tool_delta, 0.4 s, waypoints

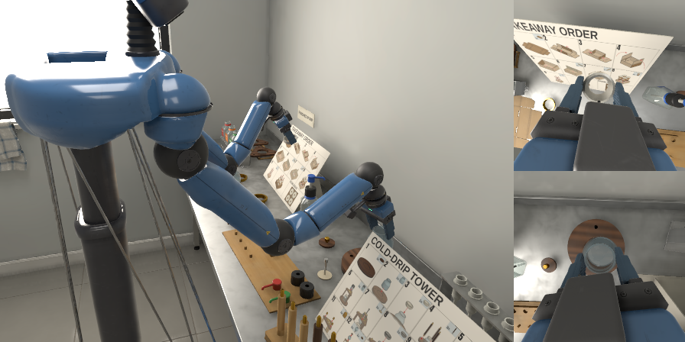R 397 649 1050, 34 92 20, 52 -1 -86, 55. L 144 521 1569, 46 83 30, 29 18 -94, 56. Base. Camera 824, 0 40 92, 100 -1 0

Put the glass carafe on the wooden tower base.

R484468545502498497490 L548588492492505505490 B500500500
